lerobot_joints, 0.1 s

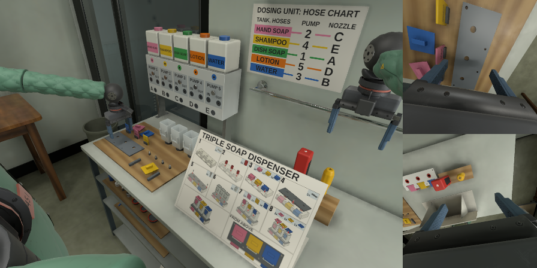R joints 99 57 -87 94 -85 100 -142, 813 -402 351, 0 0 -100, 0 -100 0, 110. L joints 81 81 -96 116 82 -78 -53, 612 515 78, 0 0 -100, -100 -2 0, 97. Torso joints 616. Base. Camera 163 -458 669, 62 58 -52, 68 -73 0
{"right_j1.pos": 98.7, "right_j2.pos": 56.9, "right_j3.pos": -87.1, "right_j4.pos": 94.1, "right_j5.pos": -84.7, "right_j6.pos": 99.6, "right_j7.pos": -142.2, "right_grip.pos": 100, "left_j1.pos": 81.0, "left_j2.pos": 81.0, "left_j3.pos": -95.6, "left_j4.pos": 116.1, "left_j5.pos": 82.1, "left_j6.pos": -77.5, "left_j7.pos": -53.1, "left_grip.pos": 88, "t1.pos": 615.6, "forward.pos": 0.0, "left.pos": 0.0, "turn_left.pos": 0.0}

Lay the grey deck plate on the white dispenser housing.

{"right_j1.pos": 98.7, "right_j2.pos": 56.9, "right_j3.pos": -87.1, "right_j4.pos": 94.1, "right_j5.pos": -84.7, "right_j6.pos": 99.6, "right_j7.pos": -142.2, "right_grip.pos": 100, "left_j1.pos": 81.0, "left_j2.pos": 80.9, "left_j3.pos": -95.5, "left_j4.pos": 116.3, "left_j5.pos": 82.0, "left_j6.pos": -77.6, "left_j7.pos": -52.7, "left_grip.pos": 88, "t1.pos": 615.6, "forward.pos": 0.1, "left.pos": 0.0, "turn_left.pos": 0.0}
